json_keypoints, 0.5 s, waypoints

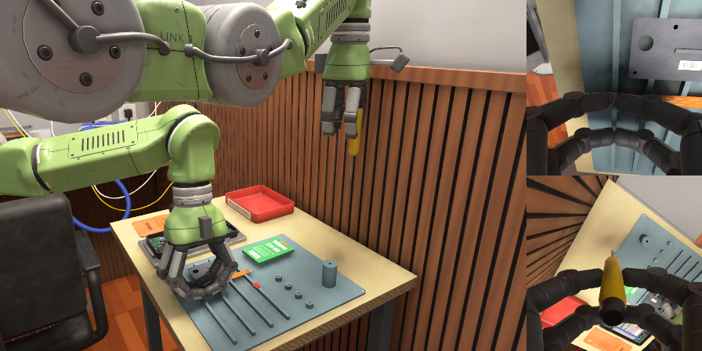R 627 -86 1061, 0 0 -100, -89 -46 0, 11, tips 19 -14 131, 18 13 131, -18 6 130, -18 -6 130. L 373 -21 834, -9 -18 -98, 99 -14 -7, 2, tips 18 7 130, 18 -11 131, -18 -6 131, -18 7 131. Base. Camera 116 -478 1218, 61 72 -34, 76 -65 0
{"right": {"points": [626.8, -86.0, 1181.4, 640.4, -79.1, 1061.4, 612.8, -93.3, 1061.4], "thumb": [18.6, -14.3, 130.7], "index": [18.4, 12.7, 131.0], "middle": [-18.4, 6.0, 129.7], "ring": [-18.4, -5.6, 129.7]}, "left": {"points": [383.9, 0.4, 951.7, 384.1, -22.4, 833.3, 362.0, -19.4, 834.8], "thumb": [18.0, 7.2, 130.4], "index": [18.4, -11.2, 131.5], "middle": [-18.4, -5.8, 131.4], "ring": [-18.4, 6.6, 131.2]}, "base": [0.0, 0.0, 0.000]}

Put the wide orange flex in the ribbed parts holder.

{"right": {"points": [627.0, -86.1, 1181.4, 635.7, -81.7, 1061.4, 617.9, -90.9, 1061.4], "thumb": [18.2, -5.8, 126.3], "index": [21.4, -2.1, 122.0], "middle": [-18.4, -5.4, 122.2], "ring": [-18.4, 5.8, 122.2]}, "left": {"points": [384.0, 0.9, 950.8, 389.1, -22.8, 832.1, 357.0, -18.3, 834.3], "thumb": [18.0, 13.6, 130.7], "index": [18.4, -15.1, 130.9], "middle": [-18.4, -10.0, 131.2], "ring": [-18.4, 10.9, 131.1]}, "base": [0.1, 0.0, 0.000]}
